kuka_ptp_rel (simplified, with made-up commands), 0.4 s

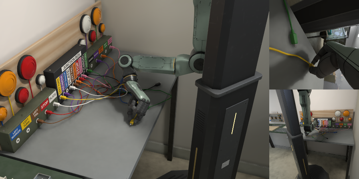R joints -42 -10 96 47 -111 -167, 141 279 27, -26 59 -77, -92 -40 0, 0, tips 20 42 148, 22 69 150, 8 53 78, -13 50 70. Torso joints 827. Base. Camera -790 863 880, 71 -45 -54, -54 -84 -1

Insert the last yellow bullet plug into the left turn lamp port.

PTP_REL {A1 0.06, A2 -0.61, A3 3.72, A4 0.83, A5 -1.77, A6 2.10}
GRIP(0.0)
SET_middle({middle_x 0.0, middle_y 1.1, middle_z -0.9})
SET_ring({ring_x 0.0, ring_y 2.3, ring_z -1.4})
